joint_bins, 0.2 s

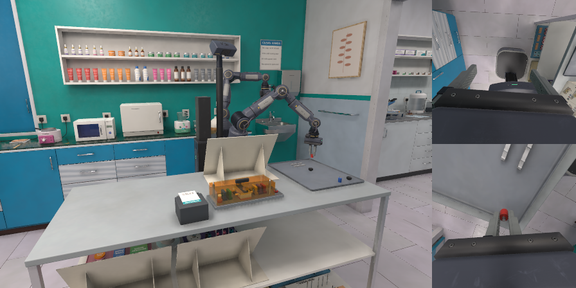R joints -6 56 -39 77 16 49 120, 549 -354 65, 0 -1 -100, -53 85 -1, 16. L joints -19 14 4 87 -19 87 26, 419 153 384, 0 0 -100, 0 -100 0, 110. Torso joints 574. Base. Camera -527 -1747 537, 25 94 -23, 97 -26 -1

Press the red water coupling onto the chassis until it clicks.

134 110 124 151 126 118 114 20 128 128 128 128 128 128 128 255 128 128 128 128
